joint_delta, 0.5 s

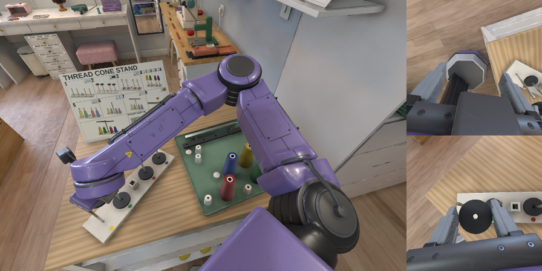R joints 109 27 76 121 49 76 52, 459 24 177, 48 24 -84, 45 -89 0, 57. L joints 137 66 55 119 74 109 -134, 427 278 228, 0 0 -100, 56 -83 0, 94. Torso joints 686. Base. Camera 109 -53 640, 50 -45 -74, -67 -74 0

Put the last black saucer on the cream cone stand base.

R501386506413480559585490 L500501500500500500500500
